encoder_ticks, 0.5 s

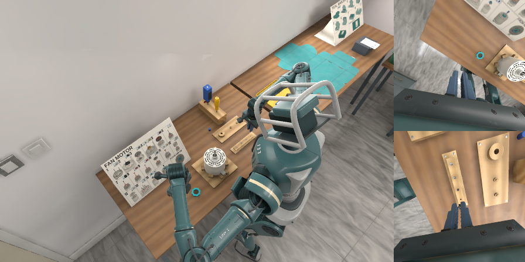R joints 81 73 -104 140 -109 78 -5, 276 -252 900, 0 0 -100, 96 -27 0, 8. L joints 119 82 -101 128 -76 101 -127, 320 331 1079, 0 0 -100, 10 -99 0, 9. Torso joints 424. Base. Camera -11 625 2147, 35 -46 -82, -83 -56 -4
2974,2874,864,3643,806,2937,1997,8,3399,2982,894,3505,1183,3196,601,9,424,0,0,2048

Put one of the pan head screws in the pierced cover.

3087,2556,953,3570,993,3024,2214,0,3400,2981,896,3504,1184,3198,601,9,423,0,0,2048
